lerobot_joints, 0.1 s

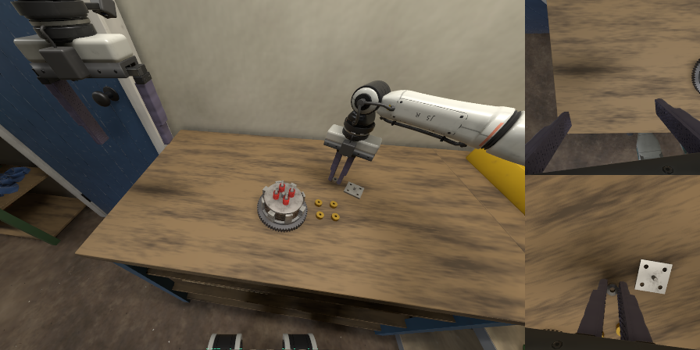R joints 91 39 -94 79 -88 87 -105, 545 -241 40, -1 0 -100, -57 -82 1, 17. L joints 139 42 -125 90 -56 92 -143, 463 270 252, 0 0 -100, 0 -100 0, 128. Torso joints 307. Base. Head 0 46. Camera 151 0 458, 70 0 -72, 0 -100 0
{"right_j1.pos": 91.0, "right_j2.pos": 38.6, "right_j3.pos": -94.1, "right_j4.pos": 78.9, "right_j5.pos": -88.4, "right_j6.pos": 87.1, "right_j7.pos": -104.8, "right_grip.pos": 13, "left_j1.pos": 139.3, "left_j2.pos": 42.4, "left_j3.pos": -125.0, "left_j4.pos": 90.2, "left_j5.pos": -55.9, "left_j6.pos": 92.5, "left_j7.pos": -142.5, "left_grip.pos": 100, "t1.pos": 307.3, "forward.pos": 0.0, "left.pos": 0.0, "turn_left.pos": 0.0, "pan.pos": 0.0, "tilt.pos": 45.8}

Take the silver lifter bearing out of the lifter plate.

{"right_j1.pos": 89.8, "right_j2.pos": 38.2, "right_j3.pos": -95.6, "right_j4.pos": 78.7, "right_j5.pos": -88.9, "right_j6.pos": 84.5, "right_j7.pos": -104.5, "right_grip.pos": 0, "left_j1.pos": 139.5, "left_j2.pos": 42.4, "left_j3.pos": -124.9, "left_j4.pos": 90.0, "left_j5.pos": -55.8, "left_j6.pos": 92.7, "left_j7.pos": -142.6, "left_grip.pos": 100, "t1.pos": 305.2, "forward.pos": -0.1, "left.pos": 0.0, "turn_left.pos": 0.0, "pan.pos": 0.0, "tilt.pos": 45.6}
